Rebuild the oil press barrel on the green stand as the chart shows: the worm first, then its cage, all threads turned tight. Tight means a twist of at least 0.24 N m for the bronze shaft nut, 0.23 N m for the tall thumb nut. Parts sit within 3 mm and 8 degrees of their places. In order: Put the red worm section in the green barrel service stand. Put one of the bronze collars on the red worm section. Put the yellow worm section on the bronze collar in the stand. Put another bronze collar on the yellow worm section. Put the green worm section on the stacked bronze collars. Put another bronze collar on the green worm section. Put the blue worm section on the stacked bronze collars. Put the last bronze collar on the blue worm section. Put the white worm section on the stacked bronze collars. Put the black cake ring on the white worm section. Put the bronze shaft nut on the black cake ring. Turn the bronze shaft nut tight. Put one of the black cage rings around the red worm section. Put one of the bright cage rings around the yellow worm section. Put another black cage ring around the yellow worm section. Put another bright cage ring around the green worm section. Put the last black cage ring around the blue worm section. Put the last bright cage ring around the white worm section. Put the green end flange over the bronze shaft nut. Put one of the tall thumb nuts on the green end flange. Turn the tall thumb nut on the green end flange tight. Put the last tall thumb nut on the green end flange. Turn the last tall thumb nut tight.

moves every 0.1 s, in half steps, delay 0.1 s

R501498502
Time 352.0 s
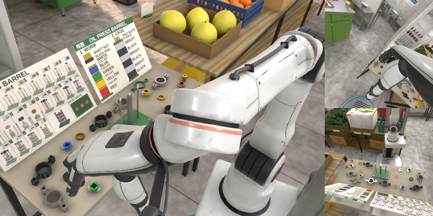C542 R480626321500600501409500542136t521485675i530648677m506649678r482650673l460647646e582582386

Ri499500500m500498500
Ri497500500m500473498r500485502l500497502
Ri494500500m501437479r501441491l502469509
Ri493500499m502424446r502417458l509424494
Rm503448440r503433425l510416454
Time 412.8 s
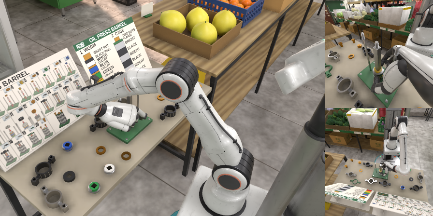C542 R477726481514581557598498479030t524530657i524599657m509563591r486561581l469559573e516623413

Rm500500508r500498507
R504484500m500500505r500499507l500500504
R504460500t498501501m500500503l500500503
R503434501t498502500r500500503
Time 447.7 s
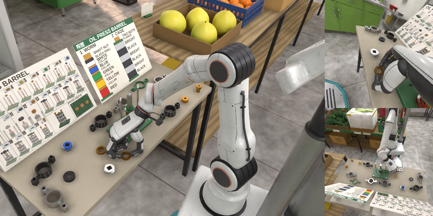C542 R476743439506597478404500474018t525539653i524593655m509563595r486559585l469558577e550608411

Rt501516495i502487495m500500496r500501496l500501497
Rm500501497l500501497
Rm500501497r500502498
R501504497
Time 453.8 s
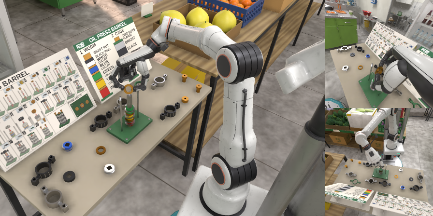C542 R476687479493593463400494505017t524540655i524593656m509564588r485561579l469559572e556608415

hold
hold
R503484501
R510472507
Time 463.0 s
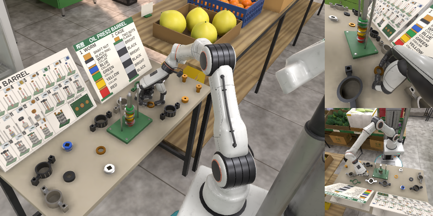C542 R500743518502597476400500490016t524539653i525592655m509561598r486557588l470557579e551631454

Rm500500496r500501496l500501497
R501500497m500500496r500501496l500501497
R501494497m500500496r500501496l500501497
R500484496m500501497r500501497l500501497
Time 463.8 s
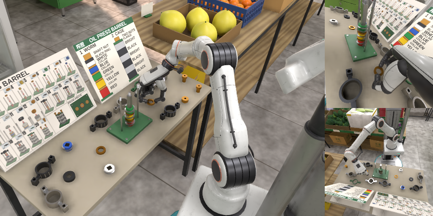C542 R499735518502597476400500491017t524540655i525592656m509564589r486560580l469559572e552628450

R494418487500504500500
R492402482500504500500t501507498
R490392478500506500500t501509497i501493497
R489392476499506498500t501511496i501491496
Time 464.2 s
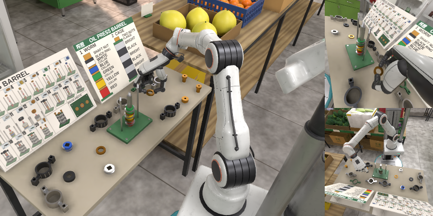C542 R498715515501597477400500495017t525540655i525592656m509564589r486561579l469559572e554620441

R486392474497506499500t501512496i501489496
R483394468498504501500t501514495i502488495
R474406455498504501500t501516494i502486494
R464420437499506498500
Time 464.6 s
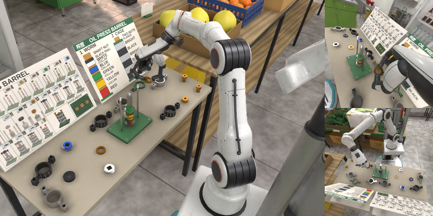C542 R493693508500597477400500499017t525540655i524592656m509564589r486561579l469559572e555614430

R455452422499506498500t502518493i503484494
R448476412498506501500
R451494415498504501500
R459500426500504500500
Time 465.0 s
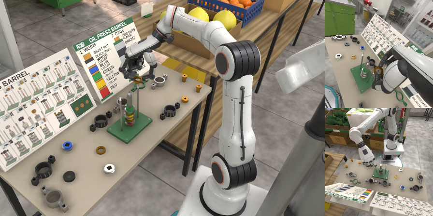C542 R483686491500597476400501504017t525540655i525592657m509564589r486561579l469559572e556608416

R468502444
R477502460
R487502477499500503500
R495500489t502516493i502485493
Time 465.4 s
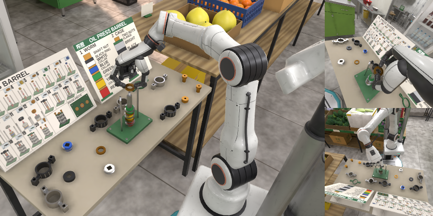C542 R477687481500597477400501505017t525540655i525592657m509564589r486561579l469559572e557607410

Rt502517493
Rt501513495i501488495
Rt500508497i501493497r499501499
hold
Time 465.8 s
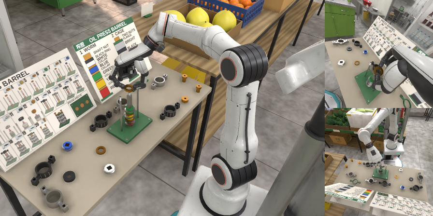C542 R477687481499597476400500505017t525540655i524592657m509564589r486561579l469559572e557607410

R502500499
R501508502496500495500
R499516503493500490500
R499516503494500492500
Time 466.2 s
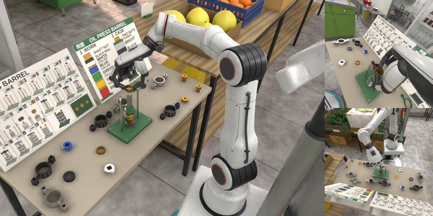C542 R477689481502596474400504505017t524540655i524592657m509564589r485561579l469560572e556607412

R500512500
R502510499
R501512497
R502514499
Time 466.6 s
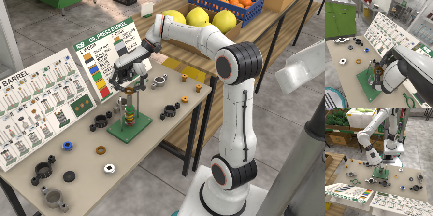C542 R477692481504596472400505505017t524540655i524592657m509564589r485561579l469560572e555608413

R502516499
R502516499
R502514499
R502514499
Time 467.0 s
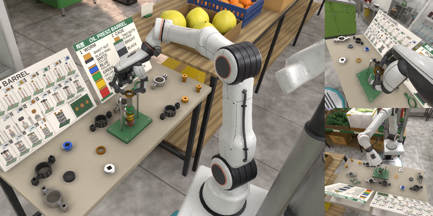C542 R477696482504596472400505505017t524540655i524592657m509564589r485561579l469560572e555608414

R502512499
R501508497
hold
hold
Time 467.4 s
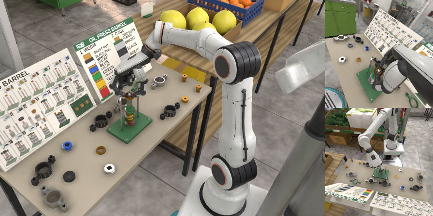C542 R477698481504596472400505505017t524540655i524592657m509564589r485561579l469560572e555608414

hold
R500514500
R500530500
R502542499
R502542499t501510496i501492497
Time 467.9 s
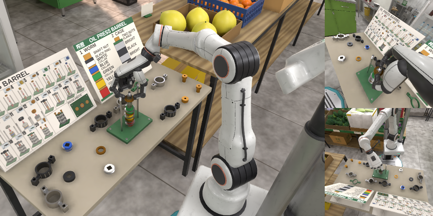C542 R477704481504596472400505505017t524540655i524592657m509564589r485561579l469560572e554609416

R502538499t501509496i501493497
R501530497t502510496i502491496
R502520499t502512495i502489495
R502514499t501511496i501490496
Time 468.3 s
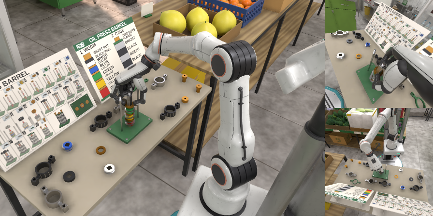C542 R477711481504596472400505505017t525540655i525591657m509564589r485561579l469560572e553609418

R502506499t501509497i501493498
hold
Rt500509497i501493497
hold
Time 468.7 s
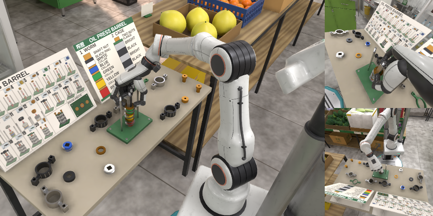C542 R477712482504596472400505505017t525540655i524592657m509564589r485561579l469560572e553609418

Rt500506498i501494498
Rt500502499i500498499
Rt500499500i500501500l500500501
Ri500502500l500500501
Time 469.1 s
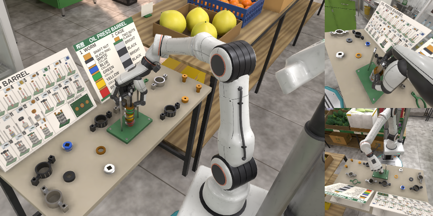C542 R477712481504596473400505505018t525539655i524592657m509564589r485561579l468559572e553609418

Rt500498500i500502500l501500500
Rt500497500i500503500l501500500
Rt499494500i499506500m500499503r500499502l501499501
Rt498492503i498509502m500499508l500500504
Rm500499508r501497508l501499505
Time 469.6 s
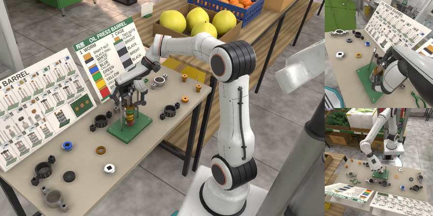C542 R477712481504596472400505505023t525536655i524596657m509564589r485561579l468559572e553609418

Rt499497502m500500509r500498505l502497508
Rm500499508r500498509l501497507
Rm500499507r500499507l500500504
R502496499r500499506l500500503
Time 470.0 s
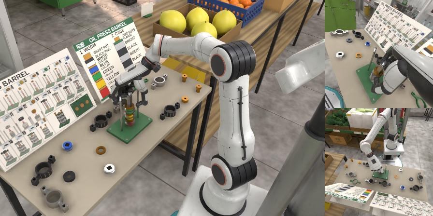C542 R477712481504596472400505505032t523530658i523603659m509562603r486557589l469556582e553609418

R502476499i500499500
R501450497l501499501
R500424500l501499501
R499410498
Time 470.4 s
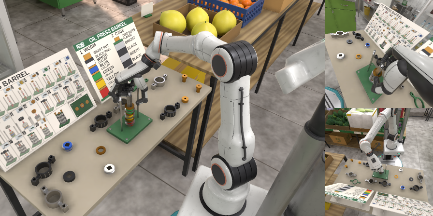C542 R477705481503596472400505505031t523530658i523602659m509562605r486557594l469556584e554608415

R489402490500504500500
R471406480500508500500
R446426465500518500500
R427454452500528500500
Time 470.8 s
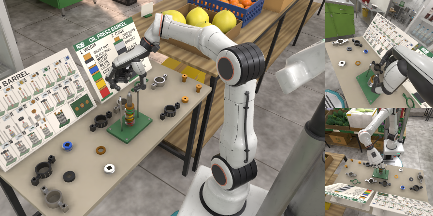C542 R472685479502596473401505510031t523530658i523602659m509562605r486557594l470555585e556606409

R414480443501532502500
R412502444502532504500
R415526445502534504500
R418542448503534503500
